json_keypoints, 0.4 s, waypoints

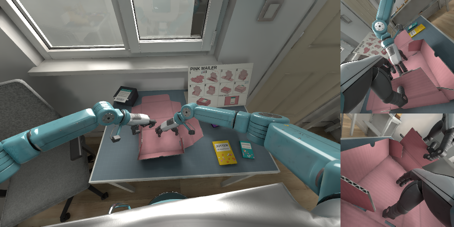R 465 -48 17, 2 0 -100, 9 100 1, 83, tips 15 -2 124, 21 95 126, 4 96 125. L 453 66 115, 3 -3 -100, -32 95 -4, 28, tips 15 -17 107, 16 -76 108, 6 -43 73. Base. Camera 132 -12 655, 60 -9 -80, -15 -99 0
{"right": {"points": [462.0, -47.9, 137.0, 459.8, -98.8, 16.7, 469.4, 3.7, 17.3], "thumb": [15.3, -2.1, 124.2], "index": [20.9, 95.5, 125.7], "middle": [4.0, 96.2, 125.3]}, "left": {"points": [449.3, 69.7, 234.9, 445.1, 88.9, 114.1, 460.4, 43.4, 115.9], "thumb": [15.3, -16.8, 106.8], "index": [16.3, -76.3, 107.7], "middle": [6.2, -43.4, 73.1]}, "base": [0.0, 0.0, 0.000]}

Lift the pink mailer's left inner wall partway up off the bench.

{"right": {"points": [460.7, -45.4, 124.3, 456.0, -102.9, 6.1, 465.3, 4.0, 2.5], "thumb": [15.1, -2.4, 124.2], "index": [21.0, 95.4, 125.7], "middle": [2.8, 106.4, 126.6]}, "left": {"points": [447.6, 128.1, 233.6, 447.5, 129.7, 111.6, 461.9, 88.3, 119.1], "thumb": [18.8, -19.6, 105.7], "index": [16.7, -75.8, 107.8], "middle": [6.2, -41.3, 75.1]}, "base": [0.0, -0.2, -0.001]}
